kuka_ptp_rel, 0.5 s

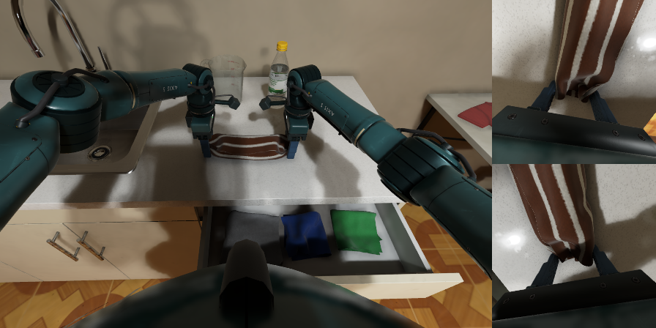R joints 66 8 -55 44 -128 91 -62, 611 -128 924, 1 2 -100, 100 0 1, 62. L joints 86 5 -117 37 -69 71 -61, 616 112 923, 0 -1 -100, -100 1 0, 62. Torso joints 477. Base. Head 0 48. Camera 108 0 1403, 67 0 -74, 0 -100 0

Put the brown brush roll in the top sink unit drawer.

R: PTP_REL {A1 0.07, A2 -0.30, A3 -0.09, A4 -0.21, A5 -0.02, A6 -0.05, A7 0.13}
R: GRIP(55.7)
L: PTP_REL {A1 -0.08, A2 -0.47, A3 0.05, A4 -0.37, A5 -0.01, A6 0.11, A7 0.14}
L: GRIP(55.8)
